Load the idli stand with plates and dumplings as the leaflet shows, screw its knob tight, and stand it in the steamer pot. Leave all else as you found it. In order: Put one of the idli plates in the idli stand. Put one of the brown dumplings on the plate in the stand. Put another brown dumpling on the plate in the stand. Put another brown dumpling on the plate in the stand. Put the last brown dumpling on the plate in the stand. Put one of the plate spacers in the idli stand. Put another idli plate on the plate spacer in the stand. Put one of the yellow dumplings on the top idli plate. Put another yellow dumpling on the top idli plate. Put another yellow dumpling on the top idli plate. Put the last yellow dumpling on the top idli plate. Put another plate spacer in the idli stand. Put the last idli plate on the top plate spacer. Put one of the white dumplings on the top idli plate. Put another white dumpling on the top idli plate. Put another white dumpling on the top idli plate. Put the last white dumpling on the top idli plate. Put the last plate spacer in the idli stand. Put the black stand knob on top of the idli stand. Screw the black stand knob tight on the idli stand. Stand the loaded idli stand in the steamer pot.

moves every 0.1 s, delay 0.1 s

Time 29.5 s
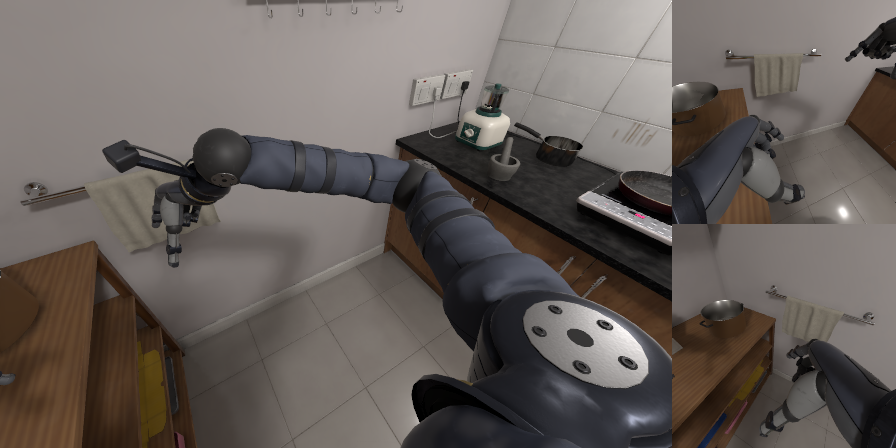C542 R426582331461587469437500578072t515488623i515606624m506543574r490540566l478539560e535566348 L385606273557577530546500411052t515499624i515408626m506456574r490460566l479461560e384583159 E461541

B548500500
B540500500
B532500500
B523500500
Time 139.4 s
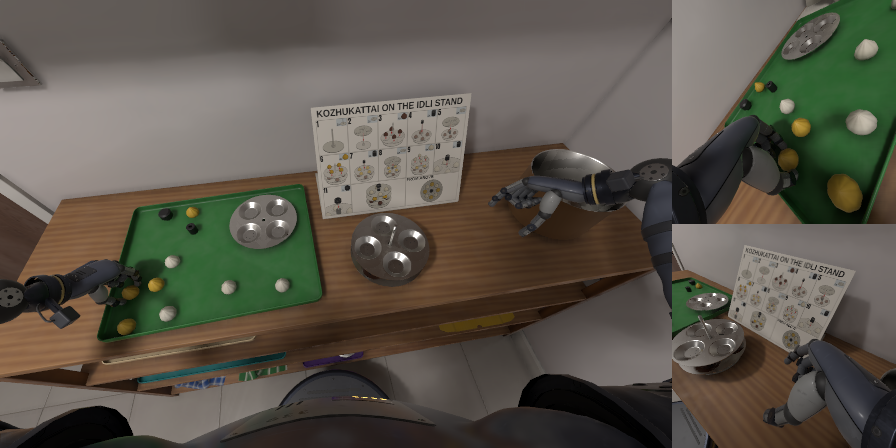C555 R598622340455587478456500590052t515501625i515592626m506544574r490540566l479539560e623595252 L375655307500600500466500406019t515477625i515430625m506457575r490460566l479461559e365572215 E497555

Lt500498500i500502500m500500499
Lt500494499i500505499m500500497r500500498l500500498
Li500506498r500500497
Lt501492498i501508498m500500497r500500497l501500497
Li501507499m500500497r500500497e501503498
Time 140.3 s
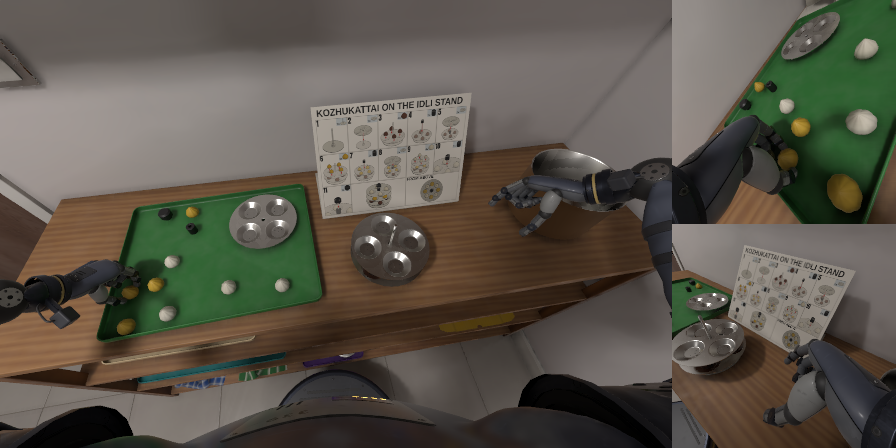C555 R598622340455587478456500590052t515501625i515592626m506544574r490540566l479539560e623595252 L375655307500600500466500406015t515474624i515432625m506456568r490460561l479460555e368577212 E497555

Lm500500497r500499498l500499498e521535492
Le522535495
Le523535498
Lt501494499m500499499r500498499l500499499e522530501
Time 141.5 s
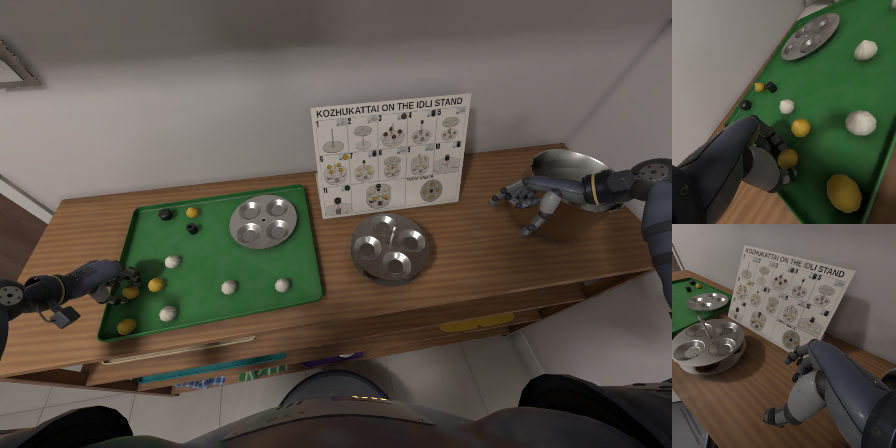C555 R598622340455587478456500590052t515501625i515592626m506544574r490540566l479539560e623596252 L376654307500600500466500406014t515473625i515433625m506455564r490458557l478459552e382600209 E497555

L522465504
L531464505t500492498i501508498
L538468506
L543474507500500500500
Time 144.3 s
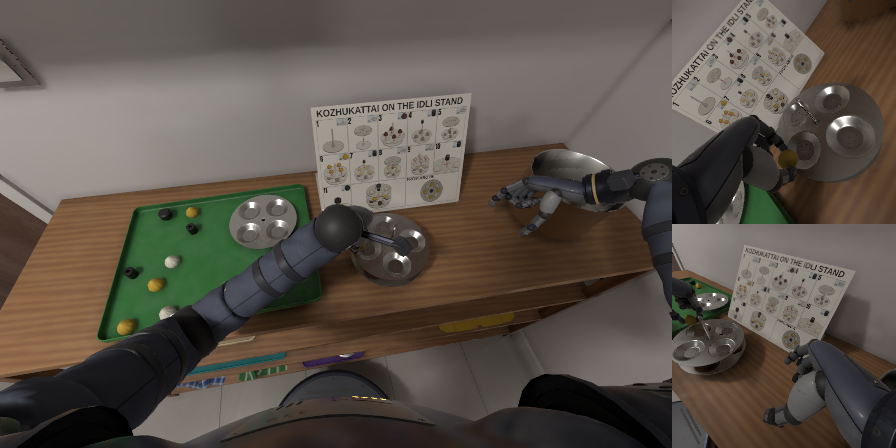C555 R598622340455587478456500590052t515501625i515592626m506544574r490540566l479539560e623595252 L516635329499600500466499406012t515472624i515434625m506455564r490458557l478459552e441620275 E497555

L506513502
L502508500
hold
hold
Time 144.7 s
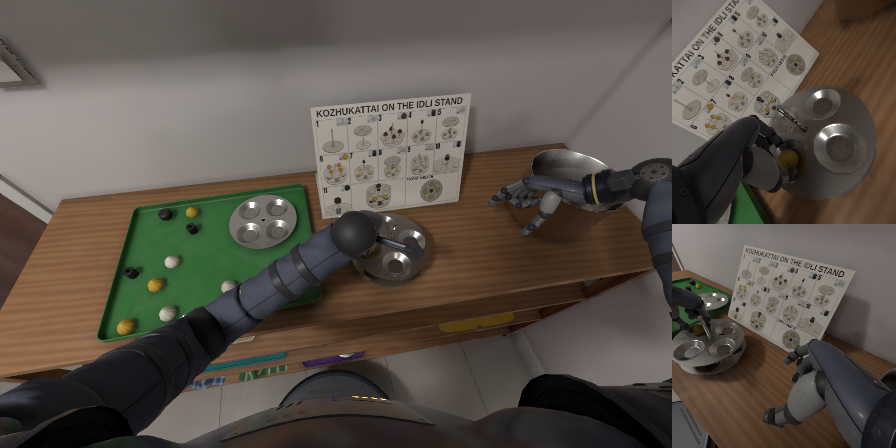C555 R598622340455587478456500590052t515501625i515592626m506544574r490540566l479539560e623595252 L519640330500600500466500406012t515472624i515434625m506455564r490458557l478459552e443620274 E497555

hold
L499499500t500495499i501506499
L499498500t500498500i500502500
L499495500t500501500i500499500
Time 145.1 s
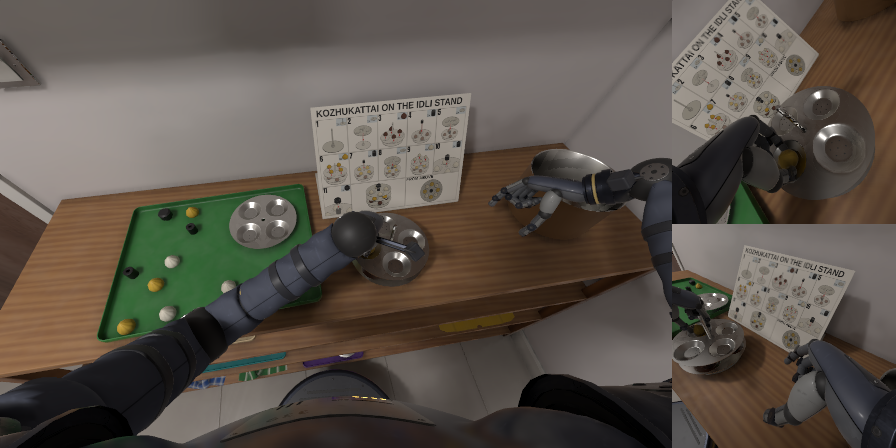C555 R598622340455587478456500590052t515501625i515592626m506544574r490540566l479539560e623595252 L519640330500600500466500406012t515472624i515434625m506455564r490458557l478459552e442620274 E497555

L500492500t500502500i500498500
L500487500t500503500i500497500
L497484501t500504500i500496500
L485490505500501500500t500510500i500490500m500501505r500502503l500500502
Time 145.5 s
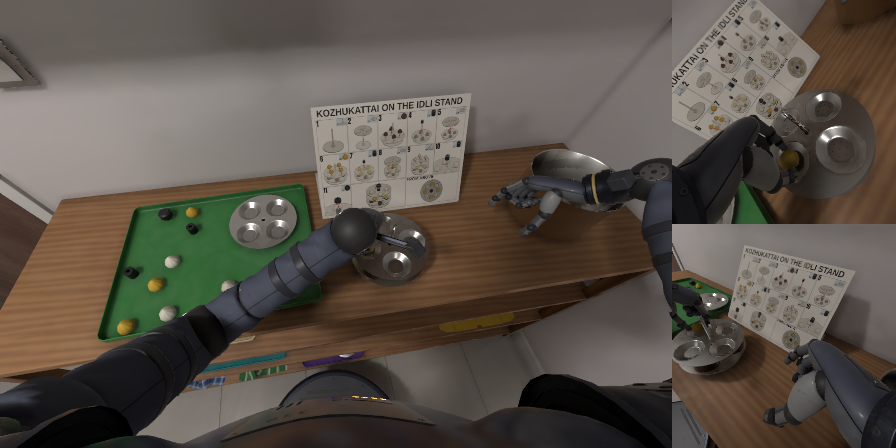C555 R598622340455587478456500590052t515501625i515592626m506544574r490540566l479539560e623595252 L519636330500600500466500406016t514475624i515431625m506455564r490458557l478459552e443620276 E497555

L470500509500502500500i500492500m500500506r500503504l501502505
L459504512500503500500m500500506r500501506l500501504e463498498
L453505514500503500500m500500505l500500503
L451504515500503500500m500501504r500499503l500500502
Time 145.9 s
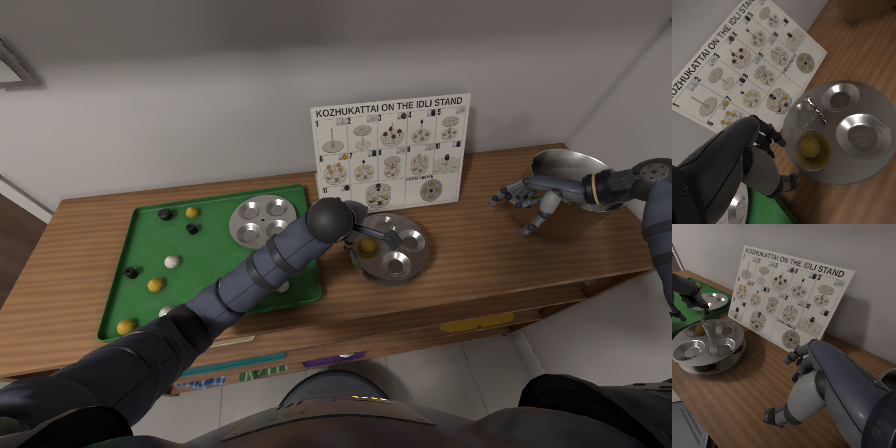C555 R598622340455587478456500590052t515501625i515592626m506544574r490540566l479539560e623595252 L505635334500600500463500407030t514484624i515422626m506456570r490460563l478460556e429619275 E497555

L452505514500504500500r500500502
L452505515500504500500r500500502l500500501
L452505515500504500500m500500501l500500501
L451505515500504500500r500500501
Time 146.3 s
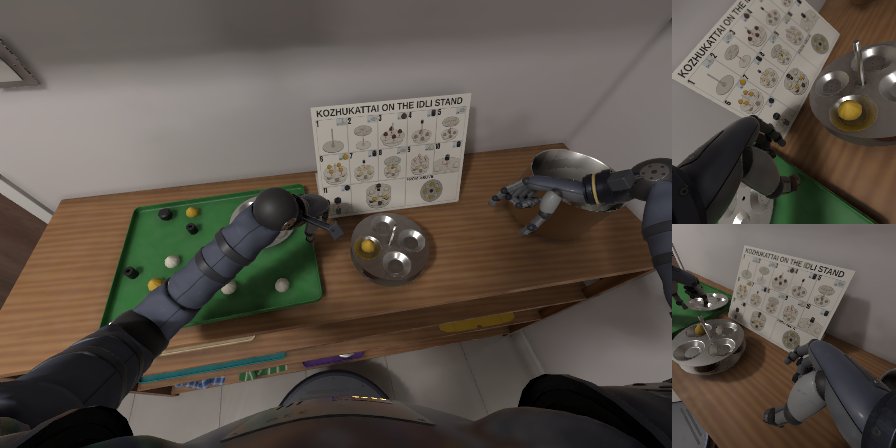C555 R598622340455587478456500590052t515501625i515592626m506544574r490540566l479539560e623596252 L486637340500600500458500409030t514485624i515422626m506457574r490460565l478460558e416616272 E497555

L451505515500504500500
L452505515500504500500l501501501
L452505514500504500500
L452504515500504500500
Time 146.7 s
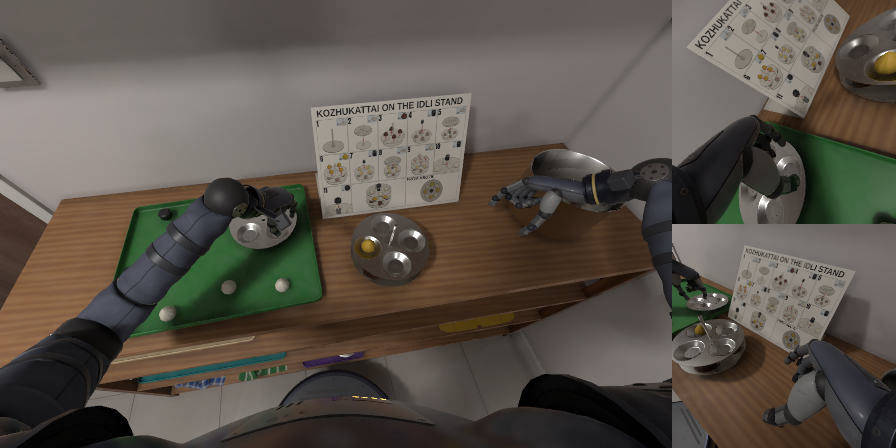C555 R598622340455587478456500590052t515501625i515592626m506544574r490540566l479539560e623596252 L462639348500600500452500412030t514485624i515422626m506457574r490460566l479461559e398609267 E497555

L452504515500505500500
L452505515500505500500
L452505515500504500500
L452505514500504500500
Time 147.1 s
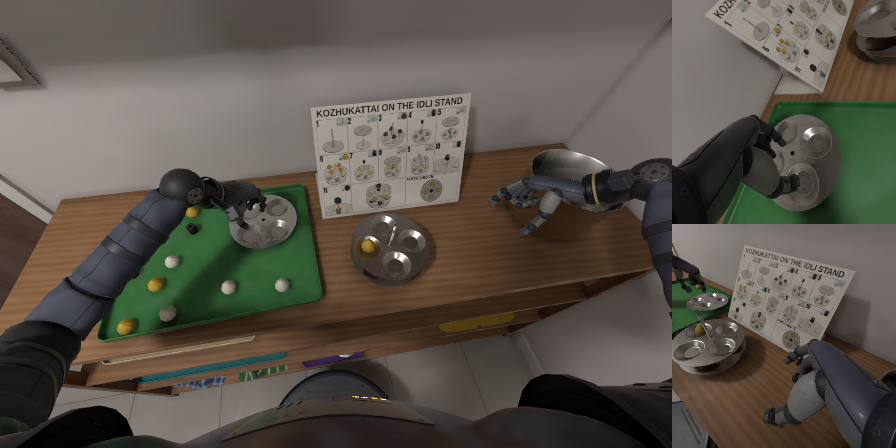C555 R598622340455587478456500590052t515501625i515592626m506544574r490540566l479539560e623596252 L443641353500600500446500416030t514485624i515422626m506457574r490460566l479461560e391604265 E497555

L452504514500504500500
L452504515500504500500
L452504515500504500500
L454505514500503500500
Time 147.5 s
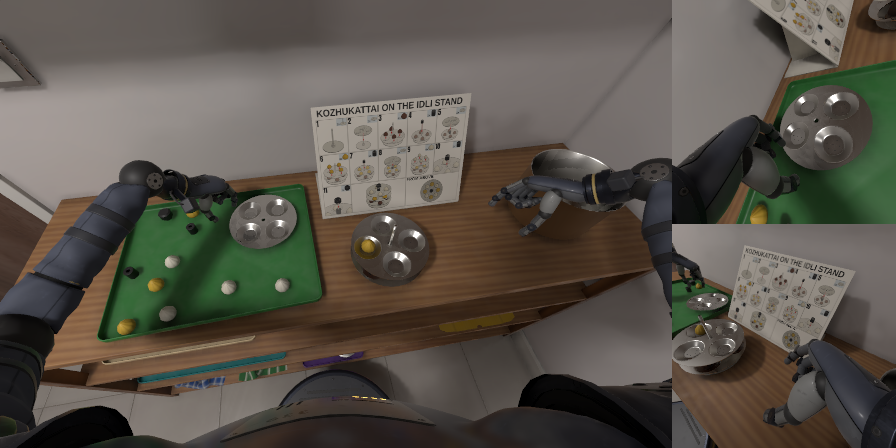C555 R598622340455587479456500590052t515501625i515592626m506544574r490540566l479539560e623595252 L419643361500600500440500420030t514485624i515422626m506457574r490460566l479461560e386598266 E497555

L457505513500503500500
L462504511500503501500
L468503510500502501500
L475502508
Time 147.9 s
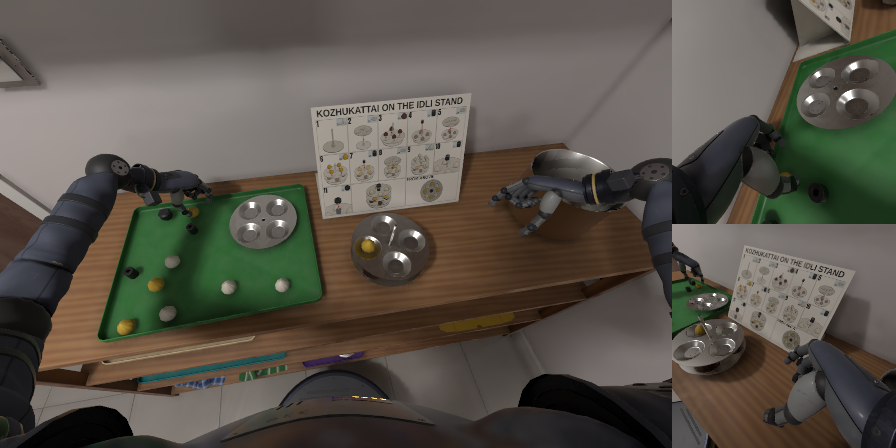C555 R598622340455587478456500590052t515501625i515592626m506544574r490540566l479539560e623595252 L403645366500600500437500422030t514485624i515422626m506457574r490460566l479461560e386595270 E497555

L482502505500501500500
L490501503
hold
hold
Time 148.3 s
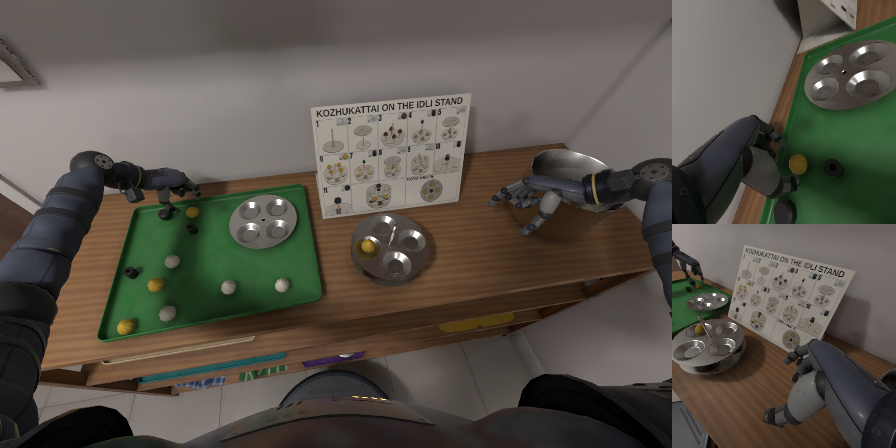C555 R598622340455587478456500590052t515501625i515592626m506544574r490540566l479539560e623595252 L394646368501600499436500423030t514485624i515422626m506457574r490460566l479461560e387593274 E497555

hold
L499507500501500501500t500495500i500506500
L499515500
L500518500t500495500i500506500
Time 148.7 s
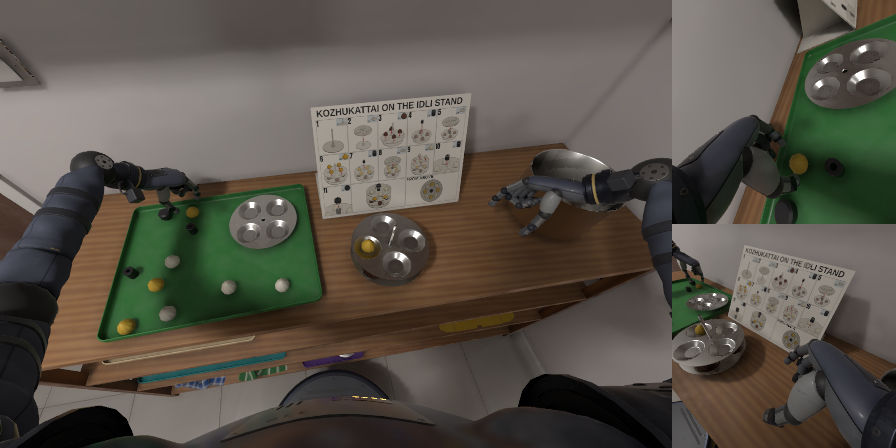C555 R598622340455587478456500590052t515501625i515592626m506544574r490540566l479539560e623595252 L394647368500600500436500423029t514484625i515423626m506457574r490460566l479461560e388594274 E497555

L500517500t500495500i500506500
L500513499t500496500i500506500
L500509499t500496500i500506500
Lt500495500i500506500
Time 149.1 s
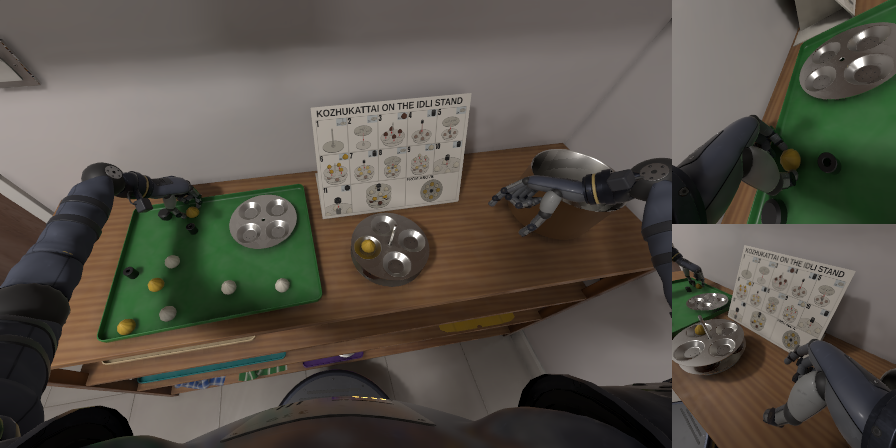C555 R598622340455587478456500590052t515501625i515592626m506544574r490540566l479539560e623595252 L394654368500600500436500423018t515477625i515431626m506457574r490460566l479461560e390596275 E497555

L500502500t501496499i501505499m500500499r500500499
Lt501492498i501508497m500500497r500500497l500500498
hold
Lt501491498i501509498m500500497r500500497l501500497
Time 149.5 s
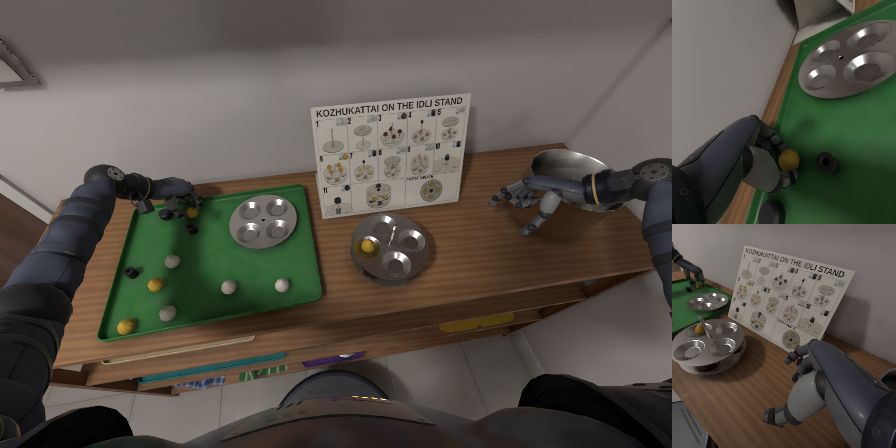C555 R598622340455587479456500590052t515501625i515592626m506544574r490540566l479539560e623596252 L394655369500600501436500423017t515477624i515433625m506457573r490460565l479461559e390596275 E497555

Lm500500497r500500497
L501499499t501492499m500500497l501500498
L505493499m500500497r500500497l500500498
L511485498
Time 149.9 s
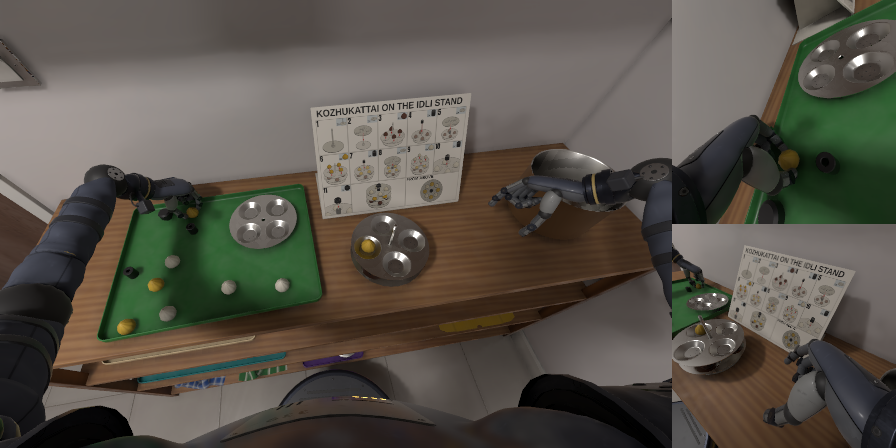C555 R598622340455587478456500590052t515501625i515592626m506544574r490540566l479539560e623596252 L394655368499600500436500423015t515475624i515434625m507457569r491460561l479461556e390596275 E497555

L523482496500501500500m500500497r499499498l500499498
L535484494
L543486493500501500500
L547486493500502499500t500492498m500499499r500499498l500499499
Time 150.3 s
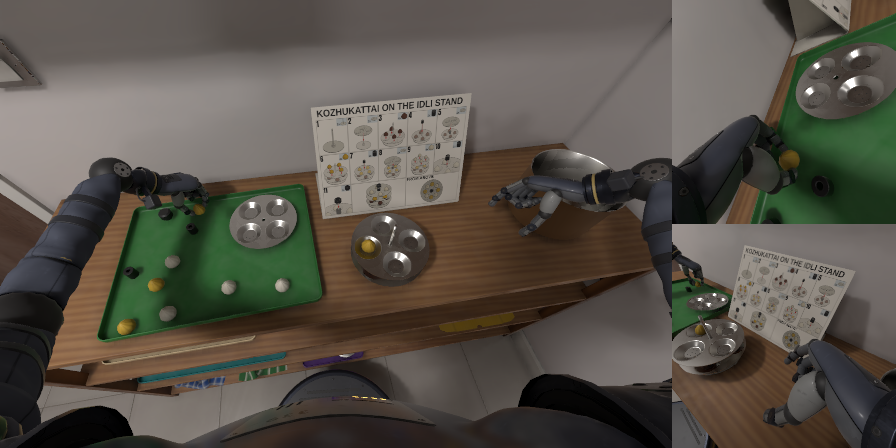C555 R598622340455587478456500590052t515501625i515592626m506544574r490540566l479539560e623595252 L407648366499600500435500424014t515475624i515435625m507457565r490459559l479460553e388597271 E497555

L549488492e502503499
L549488492500502500500
L548488492500502500500
L549489492500502499500
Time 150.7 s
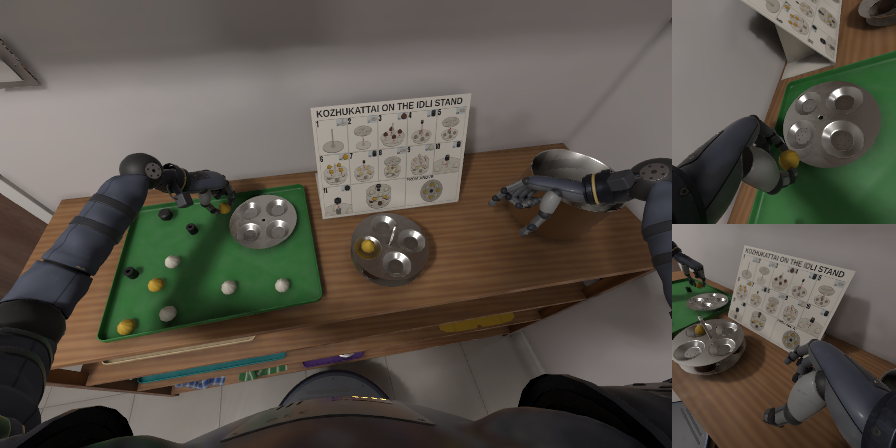C555 R598622340455587478456500590052t515501625i515592626m506544574r490540566l479539560e623596252 L428642363499600500433500426014t515475624i515435625m507456565r490458557l478459552e390599271 E497555

L549490493500502499500
L549491492499502500500
L549491492500502500500
L549491492500503500500
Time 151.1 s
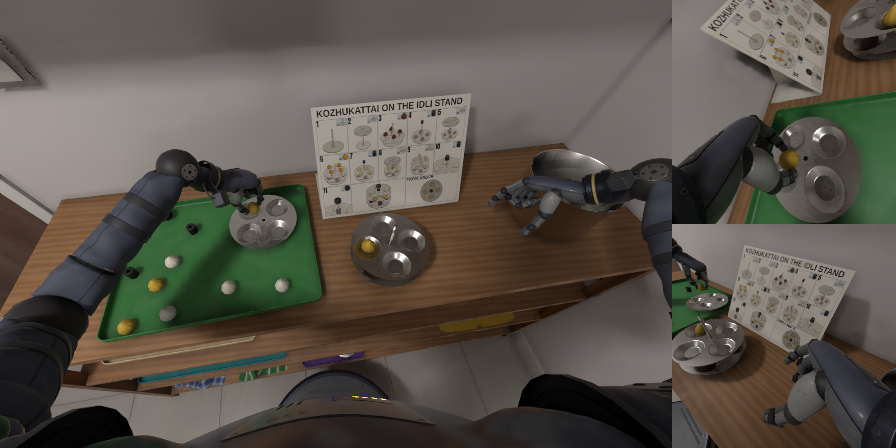C555 R598622340455587478456500590052t515501625i515592626m506544574r490540566l479539560e623596252 L450638359500600500431500428014t515474624i515435625m507456565r490458557l478459552e396602275 E497555

L549492492
L549492492500502500500
L549493492500502500500
L549494492500502500500
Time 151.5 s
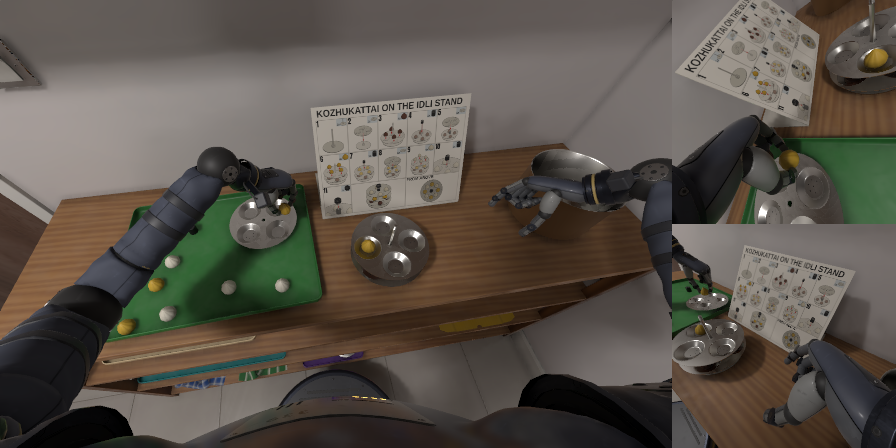C555 R598622340455587478456500590052t515501625i515592626m506544574r490540566l479539560e623596252 L469635356499600500429500430014t515474624i515435625m507456565r490458557l478459552e404604279 E497555

L550494492500502499500
L550494492500502500500
L549496492500502500500
L549498492500502500500
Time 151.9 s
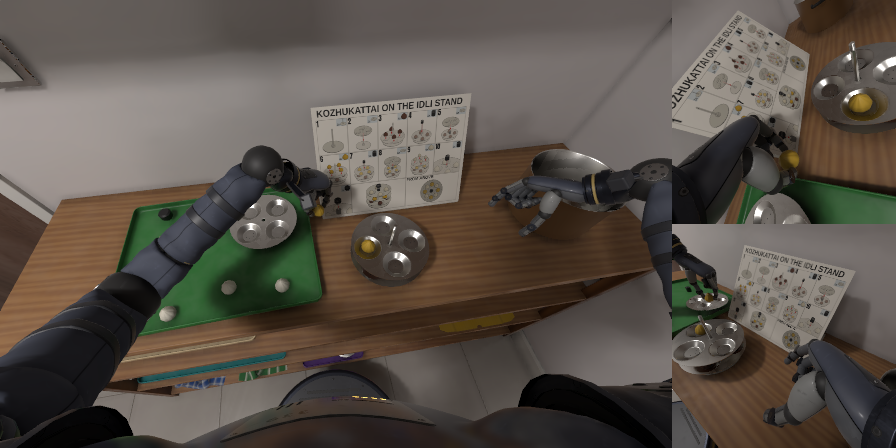C555 R598622340455587478456500590052t515501625i515592626m506544574r490540566l479539560e623596252 L494632352499600500426499432014t515474624i515435625m507456565r490458557l478459552e421607287 E497555

L550499492501502500500
L549500492501502500500
L546502492
L541505493500501499500
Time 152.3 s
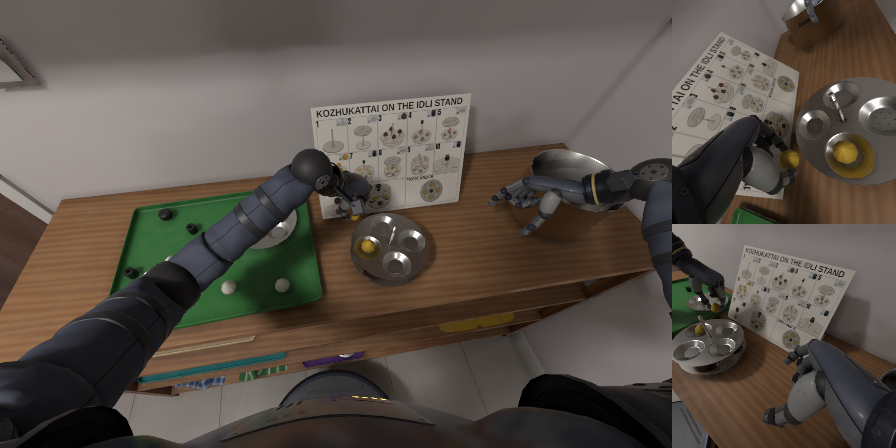C555 R598622340455587478456500590052t515501625i515592626m506544574r490540566l479539560e623595252 L516632349499600500424500435014t515474624i515435625m507456565r490458557l478459552e436607291 E497555

L533511494500501499500
L524515496500501500500
L514515497
L506513498
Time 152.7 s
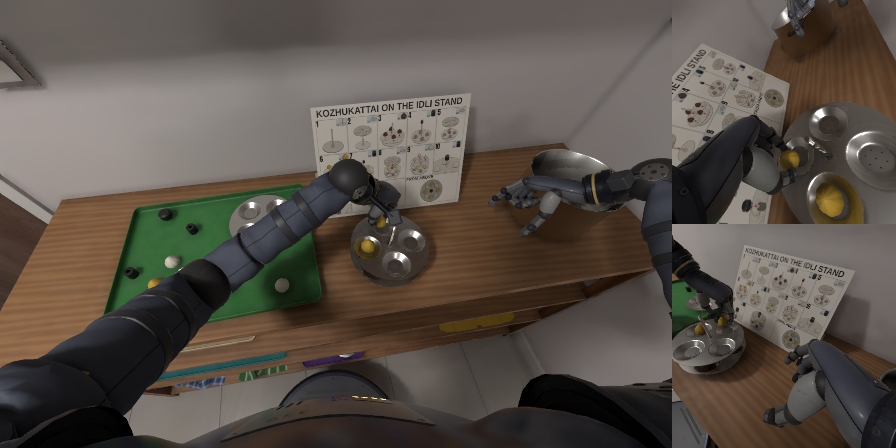C555 R598622340455587478456500590052t515501625i515592626m506544574r490540566l479539560e623596252 L528636347499600500424499435014t515474624i515435625m507456565r490458557l478459552e444607291 E497555

L501509499
hold
hold
hold
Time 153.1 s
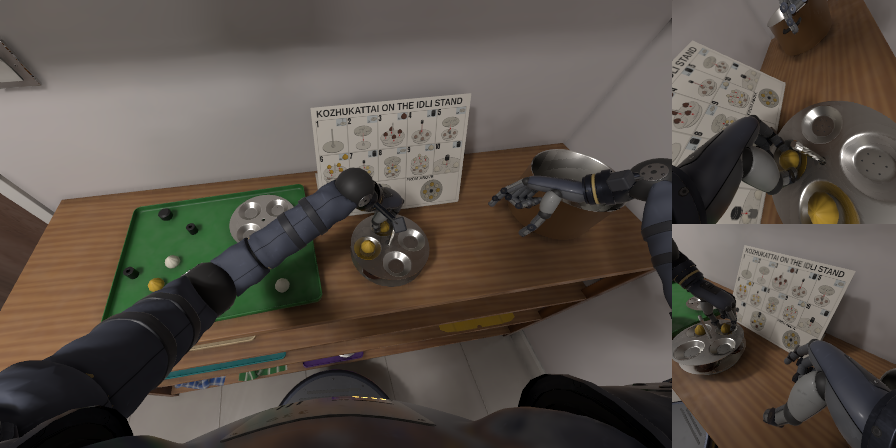C555 R598622340455587478456500590052t515501625i515592626m506544574r490540566l479539560e623596252 L530640346499600500424500436014t515474624i515435625m507456565r490458557l478459552e445608290 E497555

hold
hold
Le508508492
Le515514485
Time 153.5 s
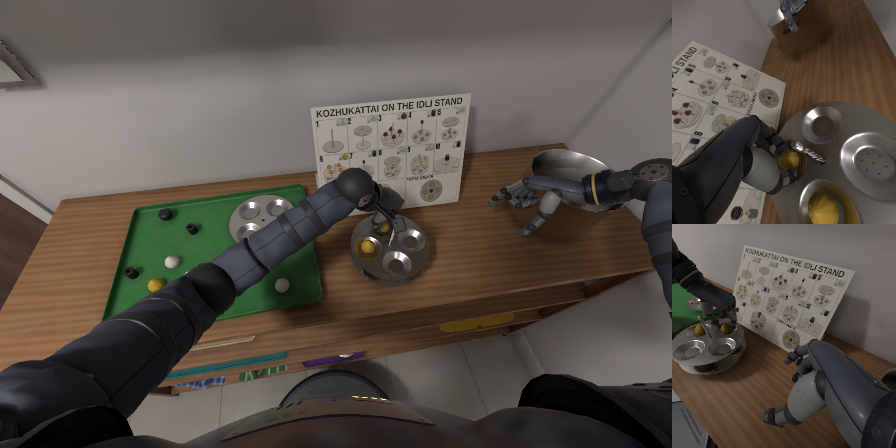C555 R598622340455587478456500590052t515501625i515592626m506544574r490540566l479539560e623596252 L530640346500600500424500435014t515474624i515435625m507456565r490458557l478459552e447610288 E497555

Le516513484
hold
hold
hold
